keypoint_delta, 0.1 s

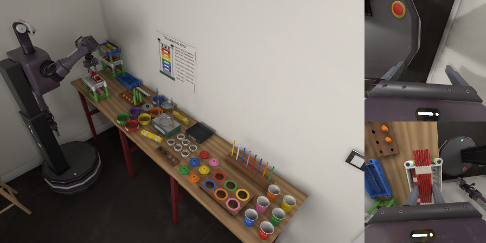R -751 1078 1848, 0 100 0, -77 0 -63, 35. L -1265 1708 1784, 0 100 0, -80 0 60, 110. Base. Camera 2101, 0 66 75, 100 0 0

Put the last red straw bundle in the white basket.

R492506503497499497504499503 L500500500500500500500500500 B500500500
